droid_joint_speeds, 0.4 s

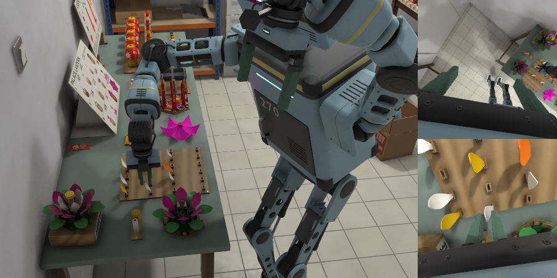R joints 102 42 -112 96 -98 65 -9, 479 -236 63, 1 0 -100, -91 40 0, 17. L joints -7 147 60 62 127 -112 25, 445 318 688, 21 0 -98, 0 -100 0, 110. Torso joints 471. Base. Camera 898 867 1084, -42 -69 -59, -85 52 0

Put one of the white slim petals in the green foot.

[-0.01, 0.00, 0.00, 0.01, -0.02, -0.01, 0.01, 1.00, 0.00, 0.00, 0.00, 0.00, 0.00, 0.00, 0.00, 0.00, 0.000, 0.000, 0.000, 0.000]
